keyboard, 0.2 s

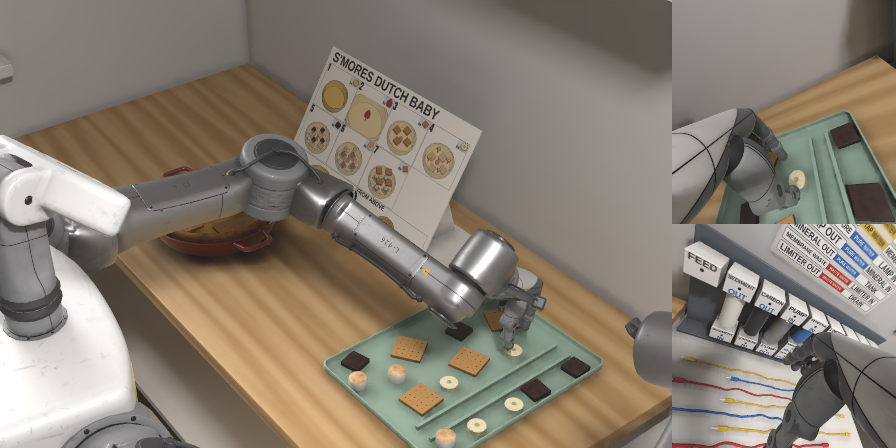R 437 927 850, 0 100 0, 97 0 24, 104, tips 9 -10 133, 25 112 135, 7 113 135, -11 113 131. L 275 1112 1294, 0 100 0, -56 0 -83, 22, tips 14 -24 134, 17 -78 135, 7 -47 80, -11 -43 71. Base. Camera 1163, -1 57 82, 100 1 0

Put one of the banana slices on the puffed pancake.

L> a1 w1 x1
